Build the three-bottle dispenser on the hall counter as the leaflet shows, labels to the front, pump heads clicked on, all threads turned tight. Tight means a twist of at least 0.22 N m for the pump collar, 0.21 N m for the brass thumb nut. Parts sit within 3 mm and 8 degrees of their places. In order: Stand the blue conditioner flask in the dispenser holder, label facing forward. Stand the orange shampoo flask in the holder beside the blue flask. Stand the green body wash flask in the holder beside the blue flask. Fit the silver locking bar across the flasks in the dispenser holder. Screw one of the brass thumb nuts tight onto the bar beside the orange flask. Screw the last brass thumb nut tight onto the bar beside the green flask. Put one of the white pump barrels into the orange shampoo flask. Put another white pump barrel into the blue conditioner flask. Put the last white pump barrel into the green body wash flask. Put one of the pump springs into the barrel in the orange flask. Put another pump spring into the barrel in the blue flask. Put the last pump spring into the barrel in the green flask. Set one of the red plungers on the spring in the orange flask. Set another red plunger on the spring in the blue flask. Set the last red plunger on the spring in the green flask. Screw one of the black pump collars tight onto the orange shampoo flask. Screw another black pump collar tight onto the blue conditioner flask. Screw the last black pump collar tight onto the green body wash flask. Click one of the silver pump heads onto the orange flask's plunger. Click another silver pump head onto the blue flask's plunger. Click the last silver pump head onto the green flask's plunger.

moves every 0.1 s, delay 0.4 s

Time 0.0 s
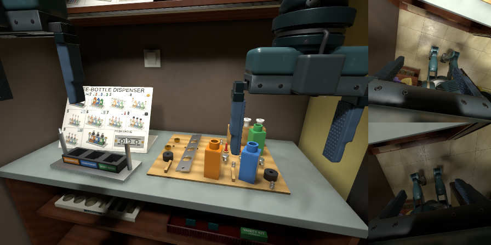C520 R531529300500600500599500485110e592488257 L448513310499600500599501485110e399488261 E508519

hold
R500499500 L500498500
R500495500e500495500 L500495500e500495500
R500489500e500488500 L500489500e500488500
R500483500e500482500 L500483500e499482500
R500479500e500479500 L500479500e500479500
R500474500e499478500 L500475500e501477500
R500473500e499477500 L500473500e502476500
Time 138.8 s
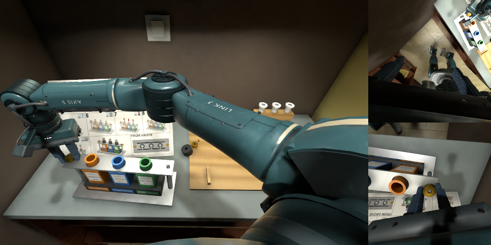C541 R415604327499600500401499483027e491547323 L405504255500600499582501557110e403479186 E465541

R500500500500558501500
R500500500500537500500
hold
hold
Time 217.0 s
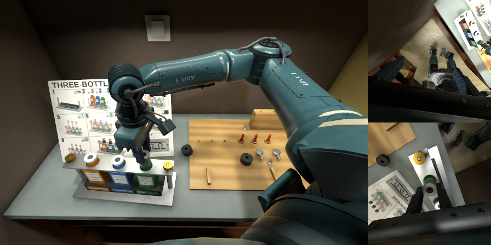C541 R472594322499600500475500403030e545538344 L405504255500600499582501557110e403479185 E465541

hold
hold
hold
hold
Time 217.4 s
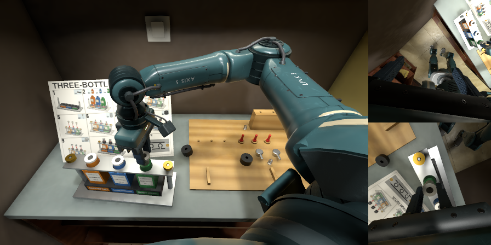C541 R472594322499600500475500403030e545538344 L405505255500600500582501557110e403479185 E465541

hold
R500499500
R500497500
R499497500
hold
R499501501
R499502501
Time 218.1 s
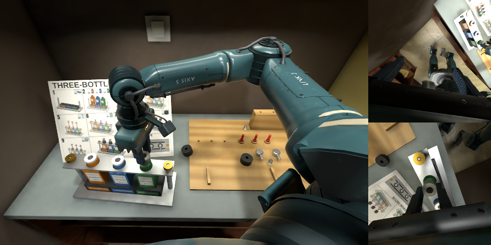C541 R472594322499600500475500403030e545538343 L405504255500600499582501557110e403479185 E465541

R500504500
R500506500
R500506500
R500506500
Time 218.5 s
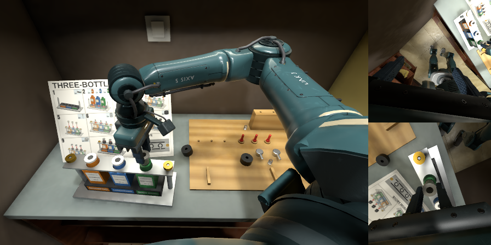C541 R471594322499600500475500403030e544537343 L405504255500600499582501557110e403479185 E465541

R500506500
R500506500
R500506500
R500506500
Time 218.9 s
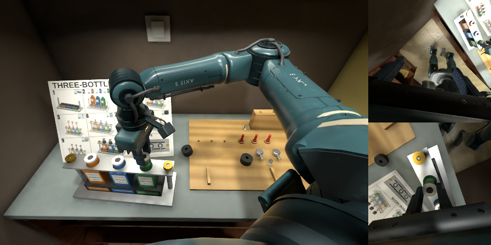C541 R471596322499600500475500403030e544538344 L405504255500600499582501557110e403479185 E465541

R500506499
R500506499
R500506500
R500506501
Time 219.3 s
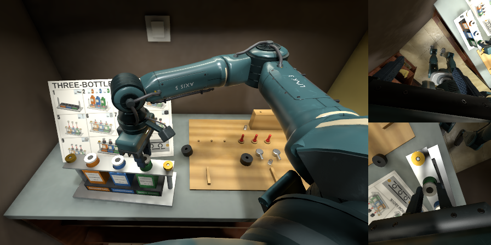C541 R471599322499600500475500403030e544540344 L405504255500600499582501557110e403479185 E465541

R500506500
R500500500
hold
hold
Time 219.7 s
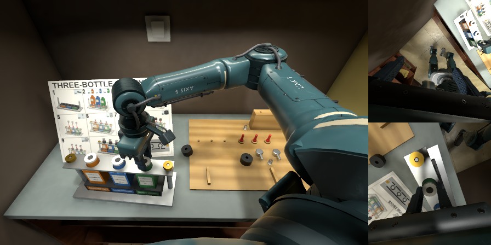C541 R471601322499600500475500403030e544541344 L405504255500600500582501557110e403479185 E465541

hold
hold
hold
R500500501500500500514
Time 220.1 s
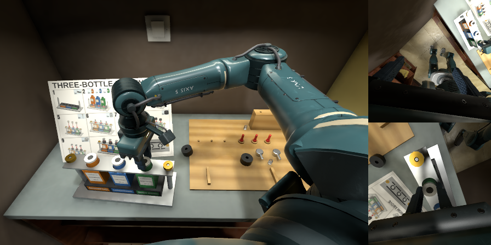C541 R471601322499600500475500403030e544541343 L405505255500600499582501557110e403479185 E465541

hold
hold
hold
hold
hold
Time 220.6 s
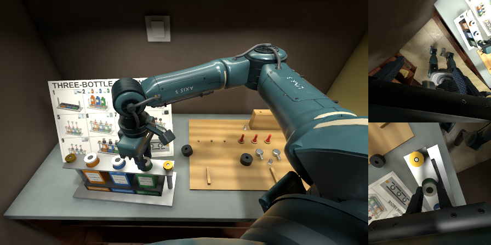C541 R471601322499600500475500403037e544541344 L405504255500600499582501557110e403479185 E465541

R504487501500499500500
R511475503500497500500
R531477508500493500500
R551490513500489500480
R562502516499486500500
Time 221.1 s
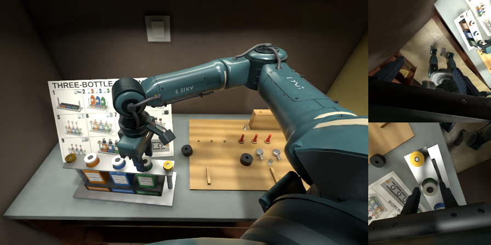C541 R471601322499600500475500403044e544541344 L405504255500600499582501557110e403479185 E465541

R564509517499486500500
R564514516500486499500
R563514516500486499500
R564515516500485499500
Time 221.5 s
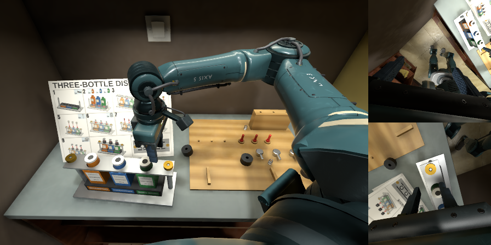C541 R483593326499600500484500401038e558538342 L405505255500600500582501557110e403479185 E465541

R565515516500485500500
R565515512500485500500
R565515508500485499500
R566516502500485499500e538496446
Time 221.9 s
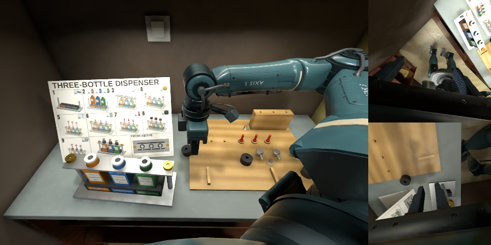C541 R509598332499600500505500400024e586540331 L405504255500600500582501557110e403479185 E465541

R564515497500485499500e533497444
R564515492500485500500e527497441
R564515487500485500500
R563515483500485500500
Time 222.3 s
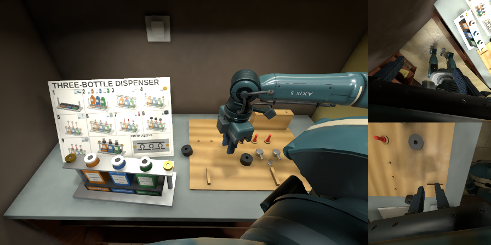C541 R540605338499600500528500404024e610539305 L405504255500600500582501557110e403479185 E465541

R564515480500485499500e510490442
R562515480500485499500e505492448
R559515481500486500500e501491457
R553513483500487500500e499491466
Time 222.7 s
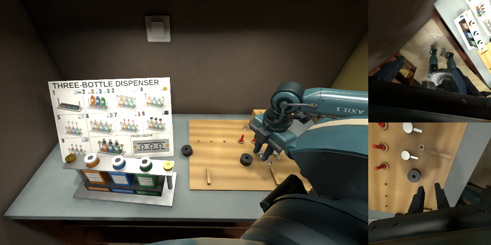C541 R566612334498600500547501412024e620537280 L405505255500600499582501557110e403479185 E465541

R544511486500489500500e498495476
R531510490500492499500e499498484
R521509493500495499500e499501492
R511506497
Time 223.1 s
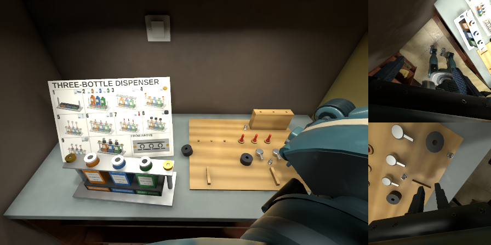C541 R589617327498600500562501422024e621534264 L405504255500600499582501557110e403479185 E465541

hold
hold
hold
hold
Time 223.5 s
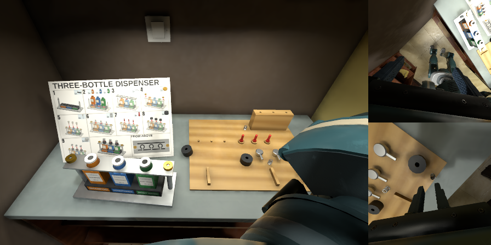C541 R603622323499600500571501430024e620533257 L405505255500600500582501557110e403479185 E465541

R503512501
R506522501
R505525501
R502520500
R500512500e501506503
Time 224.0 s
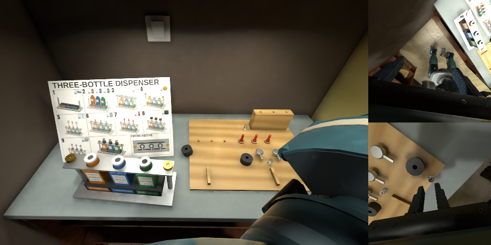C541 R604622323499600500572501430024e620533257 L405504255500600500582501557110e403479185 E465541

R500504500
hold
R500500500499500500485
hold
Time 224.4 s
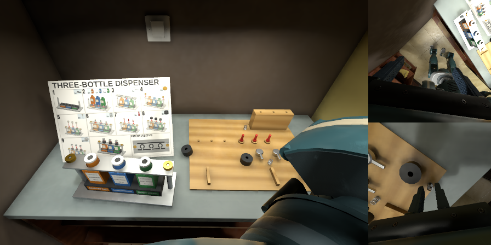C541 R606632323499600500572501430024e621536261 L405504255500600499582501557110e403479185 E465541

hold
hold
hold
hold
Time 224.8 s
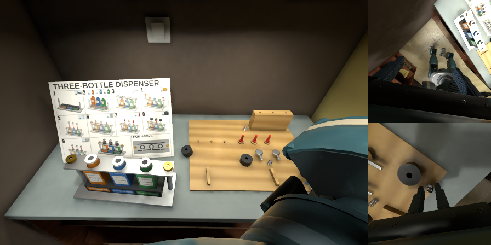C541 R606633323499600500571500430021e621537261 L405505255500600499582501557110e403479185 E465541

R489491503
R475482508
R457479514e501500514
R444481517e500506527
R437481519
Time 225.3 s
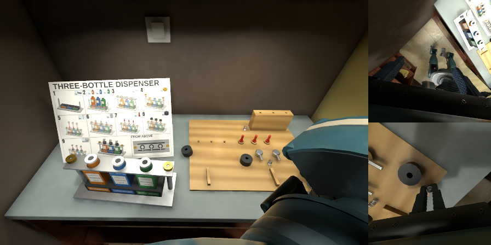C541 R606633323499600499571500430013e621537261 L405505255500600499582501557110e403479185 E465541

R435481520
R435481520501500501500
R434481518e487510554
R434481515e482509557
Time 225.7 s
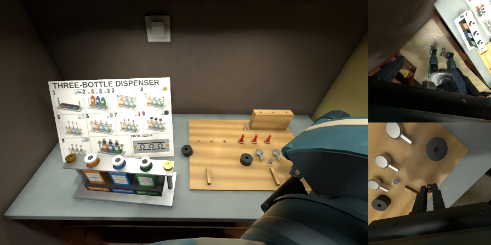C541 R583623330500600499572500430013e621537272 L405505255500600500582501557110e403479185 E465541

R433481512e475507560
R434482508
R433481504
R432481500
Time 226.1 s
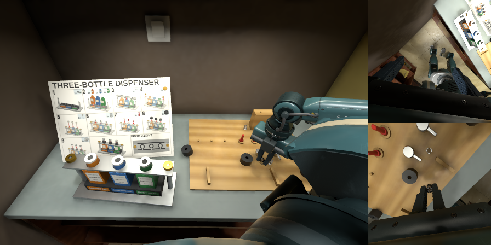C541 R556614337499600500572500430013e616540294 L405504255499600499582501557110e403479185 E465541

R431481497e449497554
R432482494e444494549
R433481493e440491541
R432482492e435492536
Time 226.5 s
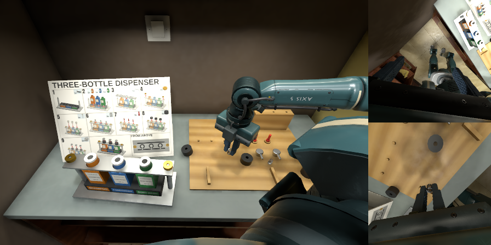C541 R528606338499600500572500430013e601541318 L405504255499600499582501557110e403479185 E465541

R433483492e434490528
R432485492e432491522 Le500501500
R431486492
R431489492
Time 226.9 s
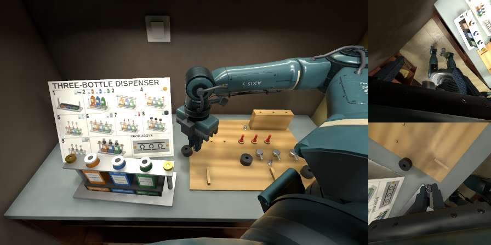C541 R500599336500600499572500430013e576538336 L405505255499600499582501557110e403479185 E465541

R432494492
R431496493
R433498493
R439500493
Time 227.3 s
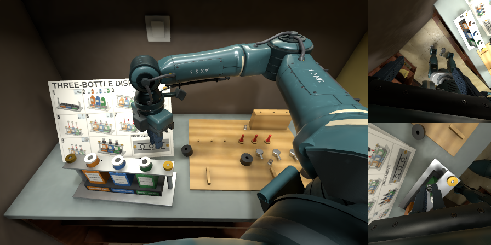C541 R472593332500600499572500430013e547535343 L405505255499600500582501557110e403479185 E465541

R449502495
R464507497
R478510499
R490508500
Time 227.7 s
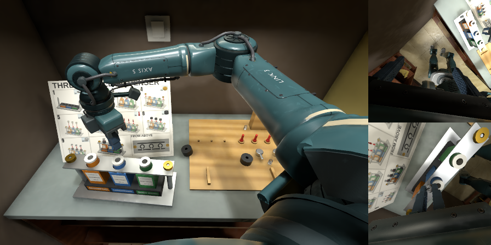C541 R447591329500600499572499430013e526534341 L405504255499600499582501557110e403479185 E465541

R497503501
hold
hold
hold
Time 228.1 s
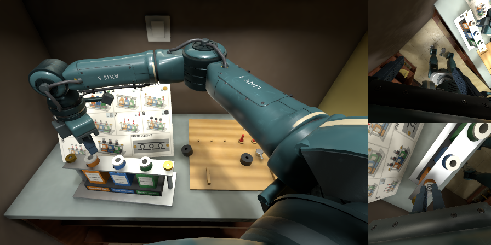C541 R433594327499600499572500430013e509537336 L405504255500600499582501557110e403479185 E465541

R499501499
R498501497
R497501496
R496501496
R496502496
R497503497
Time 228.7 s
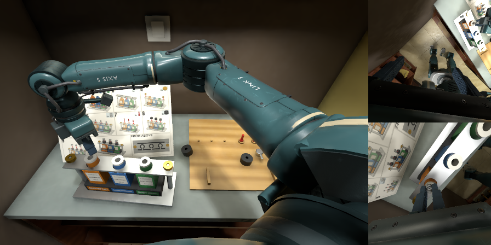C541 R433594327499600499572500430013e509537335 L405504255500600499582501557110e403479185 E465541

R498504498
R499503499
R500503500
R500502500
